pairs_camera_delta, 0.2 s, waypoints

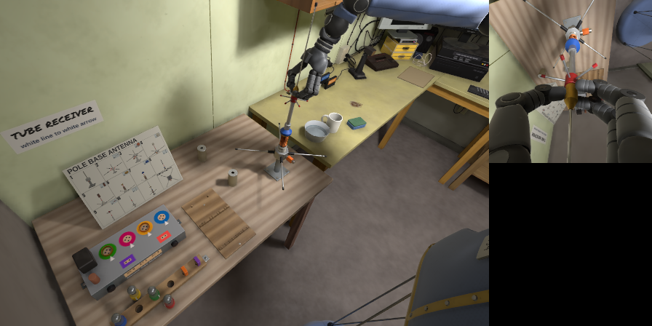R 190 -264 1009, -42 72 54, 44 69 -58, 10, tips 0 -17 158, 15 17 160, -15 14 159. Base. Camera 1837, 6 -67 -74

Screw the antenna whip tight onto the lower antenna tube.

position x=-2 y=-3 z=+0 rotation rx=-1.0 ry=+13.6 rz=+16.6 grip=-10 thumb thumb_x=+0 thumb_y=+14 thumb_z=-9 index index_x=+0 index_y=-17 index_z=-8 middle middle_x=+0 middle_y=-12 middle_z=-7 | base forward=+0 left=+0 turn_left=+0.0
